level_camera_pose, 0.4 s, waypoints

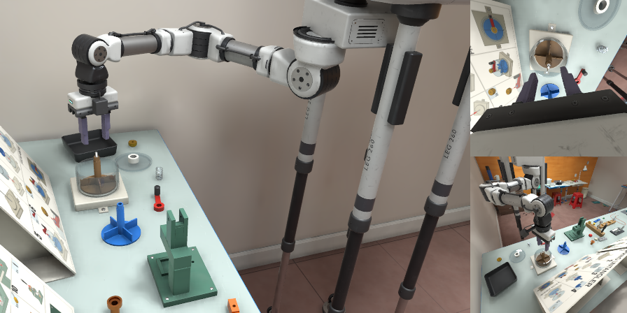R -310 567 1083, -1 100 -1, 75 1 66, 46. Base. Camera 743, 4 48 88, 100 -8 0
R423642521499600499575501566046 B500500500

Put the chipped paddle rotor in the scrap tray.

R422664521499600499575501566046
